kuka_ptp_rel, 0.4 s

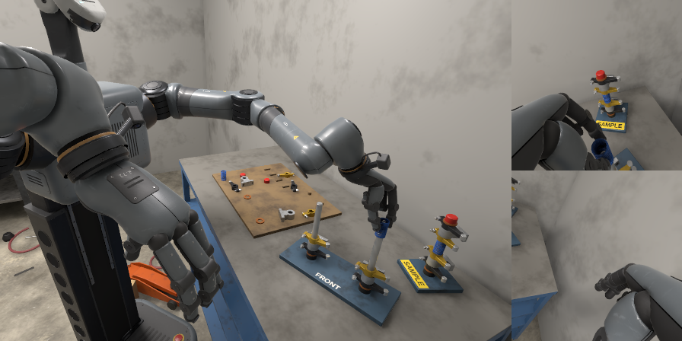R joints 58 88 -32 105 -98 79 -146, 548 -258 331, 0 0 -100, 100 0 0, 96, tips 17 -13 122, 29 106 123, 6 107 125, -18 107 121. L joints 84 37 -77 66 56 -81 118, 783 143 218, 26 -23 -94, -48 -87 8, 7, tips 16 -30 123, 25 -62 125, 6 -45 64, -14 -43 57. Torso joints 687. Base. Camera 743 -440 586, -38 81 -44, 90 44 3

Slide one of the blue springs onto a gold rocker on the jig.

R: PTP_REL {A1 0.06, A2 -0.08, A3 -0.04, A4 -0.04, A5 -0.05, A6 0.05, A7 0.00}
L: PTP_REL {A1 -0.98, A2 -0.24, A3 -0.26, A4 0.12, A5 -0.72, A6 0.68, A7 0.65}
L: GRIP(0.0)
